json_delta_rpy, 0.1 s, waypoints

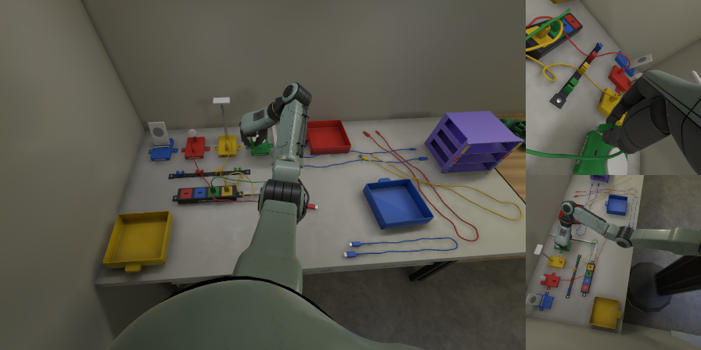R 756 -182 71, 24 1 -97, 30 95 8, 0, tips 18 43 149, 23 70 151, 8 54 76, -14 51 67. Base. Head -17 51. Camera 102 -22 721, 60 -18 -78, -29 -96 0

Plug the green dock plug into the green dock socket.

{"arm": {"position": {"x": 0.8, "y": -0.6, "z": -0.8}, "rotation": {"roll": -0.8, "pitch": -0.1, "yaw": -0.5}, "thumb": {"thumb_x": 2.1, "thumb_y": 8.3, "thumb_z": -2.1}, "index": {"index_x": 0.1, "index_y": -9.0, "index_z": -3.0}, "middle": {"middle_x": 0.0, "middle_y": 0.0, "middle_z": -0.1}, "ring": {"ring_x": 0.0, "ring_y": 0.0, "ring_z": -0.1}}, "base": {"forward": 0.4, "left": 0.0, "turn_left": 0.0}, "head": {"pan": 0.2, "tilt": 0.0}}
